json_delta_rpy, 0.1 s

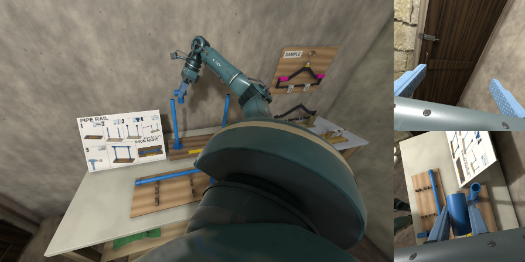R 438 -550 1214, 33 33 -88, 66 -75 -3, 29. L 430 470 1387, 98 18 -7, 19 -98 11, 110. Base. Head -60 37. Camera 73 -76 1441, 40 -69 -60, -87 -50 0

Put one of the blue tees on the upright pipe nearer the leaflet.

{"right": {"position": {"x": 12.9, "y": -0.9, "z": 7.2}, "rotation": {"roll": 0.1, "pitch": -0.4, "yaw": 0.5}, "grip": 0.00}}
